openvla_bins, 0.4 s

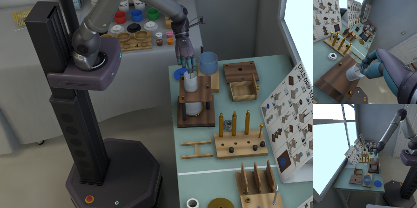R 144 -148 1823, 12 79 60, 14 59 -80, 4, tips 14 36 125, 23 54 125, 6 56 125, -10 42 59, -22 40 53. Base. Camera 1490, -10 -69 -72

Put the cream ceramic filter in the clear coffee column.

129 137 137 128 128 128 0 128 128 128 128 128 128 128 128 128 128 128 128 128 128 128 128 128 128
